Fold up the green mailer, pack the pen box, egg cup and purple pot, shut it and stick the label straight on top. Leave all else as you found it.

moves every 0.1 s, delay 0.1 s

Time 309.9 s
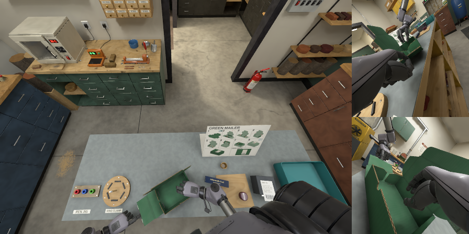C562 R507722232447584509417446515020t515529624i522565625m505564625r489540566l473538560e580634180 L432737192532593520421537451000t533422594i526390621m505460564r489462559l473464555e436639142

hold
hold
R495512500
R491525499
R489530499
R491529498
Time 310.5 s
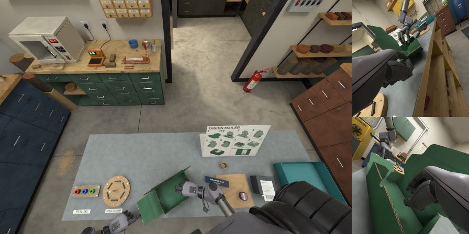C562 R504729232447584509417446515020t515529624i522565625m505564625r489540566l473538560e577639186 L432736193531593520421537451000t533422594i526390621m505460564r489462559l473464555e436639142

R494521498500500500500
R498513499
R500510500
R500510500500500500500 L501499501
Rt500493502 L504493503i500500501
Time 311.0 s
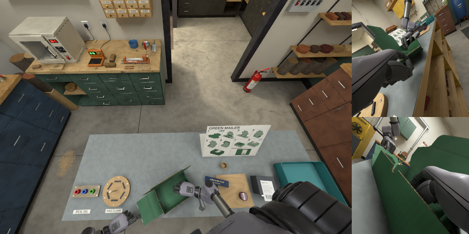C562 R502737231447584509417446515013t515536622i522565625m505564625r489540566l473538560e575643192 L432737193532593520421537451000t533422594i526390621m505460564r489462559l473464555e436639142

Rt499489503 L508486504
R499504499t499486504 L511480505499500502500
Rt499484504 L514477506498500503500i500499499
Rt499482504 L518476507
Rt499480504 L520478508
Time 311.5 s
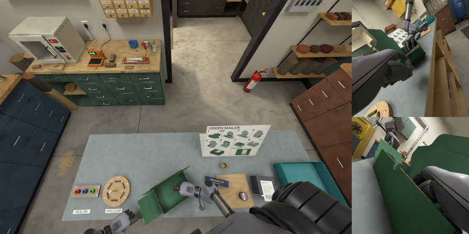C562 R502738232447584509417446515011t516539622i522565625m505564625r489540566l473538560e575643192 L438727195529594518420534450000t533422594i526390622m505460564r489462559l473464555e439634131

Rt498478504 L522481509i500499499
Rt498477505 L523484510
Rt498475504 L525486511i500499500
Rt498474504 L523489510i500499500
Rt498473504 L514494506
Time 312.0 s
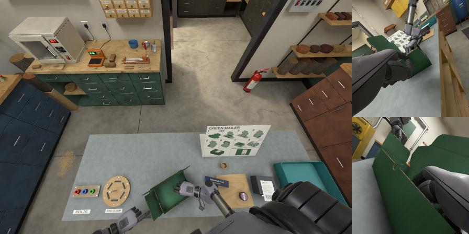C562 R502738232446584509418445515013t516537622i522565625m505564625r489540566l473538560e575643192 L451718201529594518420534450000t533422594i526391622m505460564r489462559l473464555e447633126

Rt497471504 L505498502i500498499
Rt497470504
Rt497469503 Li500497499
Rt497468503 Li500499500
Rt497467502 Lt500507508m500501504
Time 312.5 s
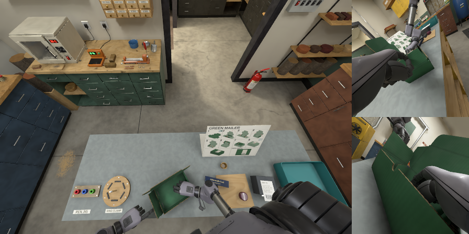C562 R502737232446584509418445515014t516536623i522565625m505564625r489540566l473538560e575643191 L453717202529594518420534450000t533422594i526390621m505460564r489462559l473464555e448633126

Rt496465502 Lt497528524i500501502m500500522r500500501
Rt496464502 Lt491557531i500503502m500474552r500499504l500499501
Rt496464502 Lt487571521i500504502m500441553r500498506l500499503
Rt496464502 Lt486561505m500443533r500498506l500499504
Rt496463502 Lt490537496m500465508
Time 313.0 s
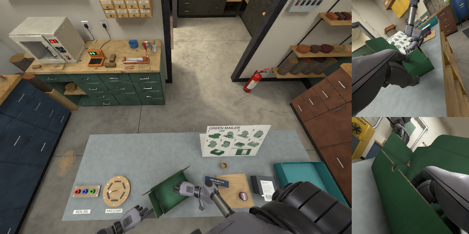C562 R502737232446584509418445515015t516534623i522565625m505564625r489540566l473538560e575643191 L453717202529594518420534450064t522487628i526395624m505421624r489461564l473463557e448633126

Rt496463501 Lm500482500l500499502
Rt496462501 Li500499500
hold
Rt496463501 Lm500497499
Lm500497499
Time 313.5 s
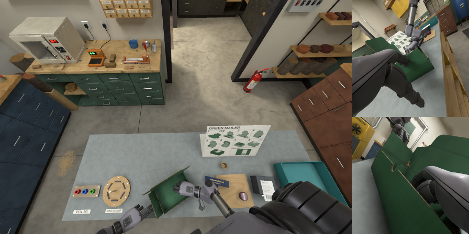C562 R502737232446584509418445515016t516533623i522565625m505564625r489540566l473538560e575642191 L453717202529594518420534450096t515512623i526394624m505395626r489460566l473462560e448633126

L502500499501501499500t500497501i500503501m500501499
R503508498t496464501 L505500498503503496500m500502500
L509501498504503493500t500495501m500502500
L512502502505502491500t500499500i500502500
L514502506505501490500t500492502i500506501m500506500r500500499l500500499
L514502508505500490500t500477503i499513502m500514500r500500497l500500497
